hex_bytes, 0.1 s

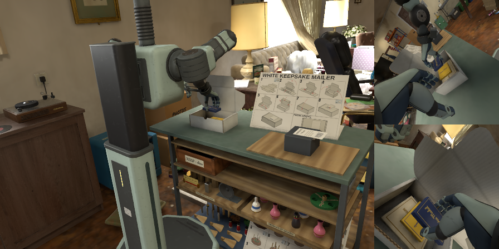R 92 457 1465, 2 100 2, 65 -2 76, 51, tips 13 7 105, 18 70 106, 3 70 105, -10 70 103. L -63 406 1569, 7 100 -4, -89 8 46, 64, tips 12 -1 105, 17 -78 105, 3 -78 105, -11 -78 102. Base. Camera 1283, -3 35 94, 100 9 0

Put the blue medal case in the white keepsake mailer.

8017FB7EE80080080064480080080080080080080080080080080080080080080080080080034C800800800800800800800800800800800800800800800
